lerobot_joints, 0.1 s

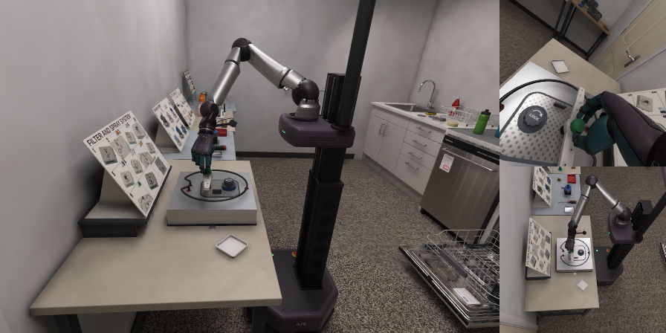R joints 32 63 52 108 -35 20 -50, 470 161 157, -1 -5 -100, 20 98 -5, 26, tips 15 23 124, 23 64 125, 6 63 125, -10 40 66, -22 39 59. Torso joints 889. Base. Camera 415 1124 589, -11 -91 -40, -99 9 6
{"j1.pos": 32.2, "j2.pos": 63.3, "j3.pos": 52.2, "j4.pos": 107.6, "j5.pos": -35.0, "j6.pos": 19.9, "j7.pos": -50.1, "grip.pos": 27, "thumb_x.pos": 14.7, "thumb_y.pos": 23.0, "thumb_z.pos": 124.2, "index_x.pos": 23.5, "index_y.pos": 64.4, "index_z.pos": 125.4, "middle_x.pos": 6.0, "middle_y.pos": 63.5, "middle_z.pos": 124.8, "ring_x.pos": -10.2, "ring_y.pos": 39.9, "ring_z.pos": 66.2, "little_x.pos": -21.7, "little_y.pos": 39.0, "little_z.pos": 59.4, "t1.pos": 888.7, "forward.pos": 0.0, "left.pos": 0.0, "turn_left.pos": 0.0}

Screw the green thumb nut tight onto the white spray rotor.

{"j1.pos": 32.2, "j2.pos": 63.3, "j3.pos": 52.2, "j4.pos": 107.6, "j5.pos": -35.0, "j6.pos": 19.9, "j7.pos": -50.1, "grip.pos": 10, "thumb_x.pos": 15.7, "thumb_y.pos": 29.8, "thumb_z.pos": 123.2, "index_x.pos": 23.6, "index_y.pos": 59.8, "index_z.pos": 124.6, "middle_x.pos": 6.0, "middle_y.pos": 60.0, "middle_z.pos": 124.2, "ring_x.pos": -10.2, "ring_y.pos": 39.9, "ring_z.pos": 65.2, "little_x.pos": -21.5, "little_y.pos": 39.0, "little_z.pos": 59.3, "t1.pos": 888.7, "forward.pos": 0.2, "left.pos": 0.1, "turn_left.pos": 0.0}
